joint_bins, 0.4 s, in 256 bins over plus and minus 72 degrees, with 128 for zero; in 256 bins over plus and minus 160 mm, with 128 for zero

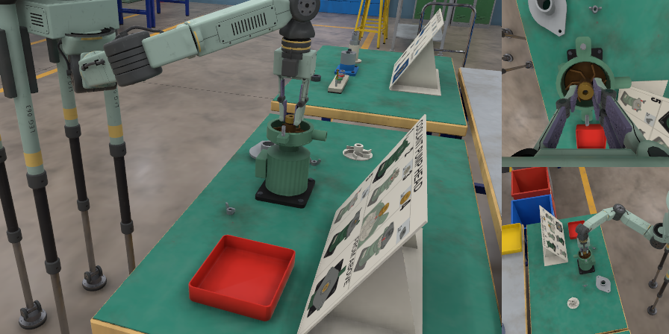R joints 26 106 -76 83 -75 105 -47, 751 160 205, 0 0 -100, 96 30 0, 25. Torso joints 581. Base. Camera 1319 -735 585, -54 71 -44, 79 62 3

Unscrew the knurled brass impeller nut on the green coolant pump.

128 128 128 128 128 128 45 36 128 128 128 128
